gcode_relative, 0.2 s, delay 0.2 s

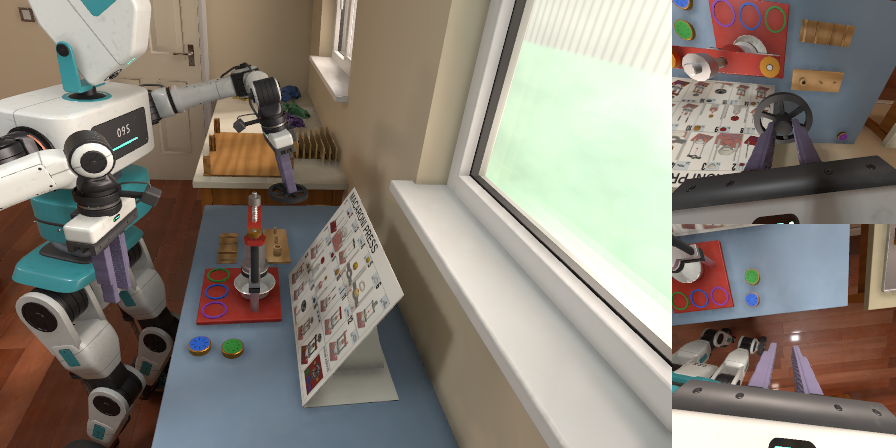R 340 -350 268, 0 0 -100, 8 -100 0, 29. L 522 143 294, 21 14 -97, -55 84 0, 30. Base. Camera 798 -891 786, -11 86 -49, 98 18 9

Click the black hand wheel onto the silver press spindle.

T2 G91 G1 X-9.4 Y-30.2 Z24.7 A0.0 B0.1 C0.3 S0.0
